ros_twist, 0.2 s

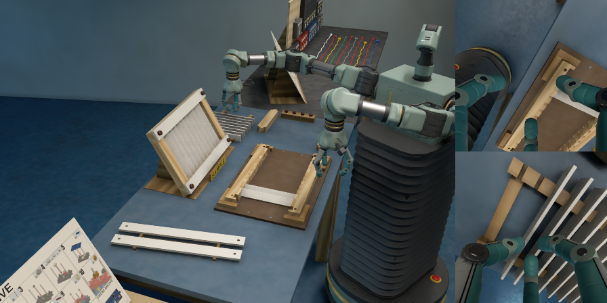R 334 -740 894, 0 0 -100, 87 49 0, 18, tips 0 -17 147, 15 8 147, -14 8 146. L 586 42 1031, 0 0 -100, 100 -4 0, 68, tips 0 42 147, 37 -21 146, -36 -21 146. Base. Camera 1714 896 1886, -55 -67 -50, -77 64 0

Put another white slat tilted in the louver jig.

right_twist: {linear: {x: -0.002, y: 0.001, z: -0.065}, angular: {x: 0.00, y: 0.00, z: 0.00}}
right_gripper: {position: 0.018}
right_thumb: {thumb_x: 0.000, thumb_y: 0.000, thumb_z: 0.000}
right_index: {index_x: 0.000, index_y: 0.000, index_z: 0.000}
right_middle: {middle_x: 0.000, middle_y: 0.000, middle_z: 0.000}
left_twist: {linear: {x: 0.000, y: 0.000, z: 0.000}, angular: {x: 0.00, y: 0.00, z: 0.00}}
left_gripper: {position: 0.068}
left_thumb: {thumb_x: 0.000, thumb_y: 0.000, thumb_z: 0.000}
left_index: {index_x: 0.000, index_y: 0.000, index_z: 0.000}
left_middle: {middle_x: 0.000, middle_y: 0.000, middle_z: 0.000}
cmd_vel: {linear: {x: 0.000, y: 0.000}, angular: {z: 0.00}}
